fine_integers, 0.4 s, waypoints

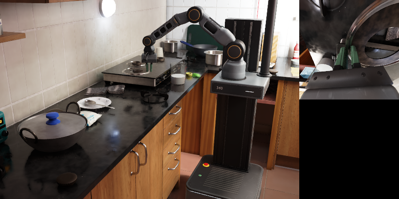R 121 -532 147, 1 0 -100, 38 -92 0, 13. Base. Camera 1986 354 672, -85 -40 -34, -43 90 0
12075,-53235,14682,-30791,-6111,-173,1301,0,0,0

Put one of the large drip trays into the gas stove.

3840,-56175,15616,-31384,-950,-71,0,4,0,4
